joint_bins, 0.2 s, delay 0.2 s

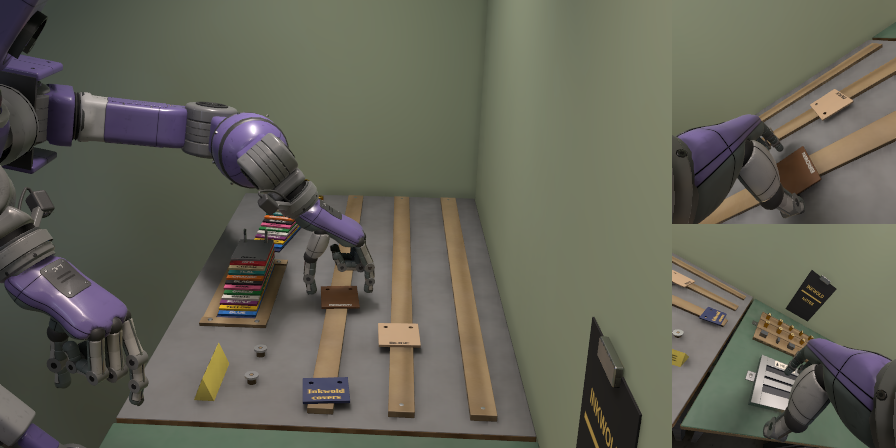R joints 150 101 -102 130 -111 78 -134, 413 -405 123, 0 0 -100, 96 -28 0, 49, tips 15 3 125, 15 90 125, 6 44 74, -10 40 66. L joints 111 25 -82 91 44 -82 73, 624 45 31, 1 0 -100, -99 -11 -1, 49, tips 15 -3 124, 14 -90 126, 6 -44 74, -10 -41 66. Torso joints 349. Base. Camera 706 -1086 558, -7 93 -35, 100 8 0

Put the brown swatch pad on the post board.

128 128 127 128 127 127 128 129 128 128 128 128 128 128 128 128 128 128 128 128 125 127 123 126 125 132 132 113 128 124 128 129 131 128 128 128 128 128 128 128 129 128 128 128
